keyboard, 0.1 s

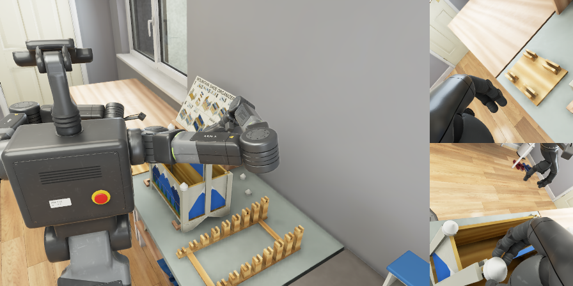R 5 593 976, 0 100 1, -97 0 26, 26, tips 16 26 124, 24 67 125, 6 66 125, -10 43 56, -22 41 51. L -377 657 1138, -2 100 3, 28 3 -96, 60, tips 15 -9 124, 24 -84 125, 6 -84 125, -10 -40 66, -21 -39 59. Base. Camera 1719, 2 49 87, 100 -4 0

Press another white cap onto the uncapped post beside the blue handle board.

R> f1 s1 x15 L> x1
